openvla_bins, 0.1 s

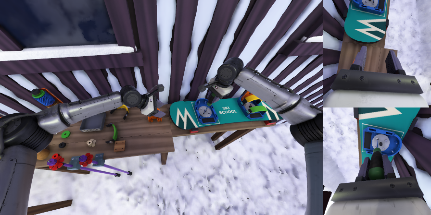R 274 -53 577, 0 58 82, -46 -73 51, 29. L -5 12 550, 70 34 62, 11 81 -57, 50. Base. Head -6 55. Camera 664, 0 -57 -82

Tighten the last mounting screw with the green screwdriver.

128 128 128 128 153 163 1 128 128 128 128 128 128 136 128 128 128 128 128
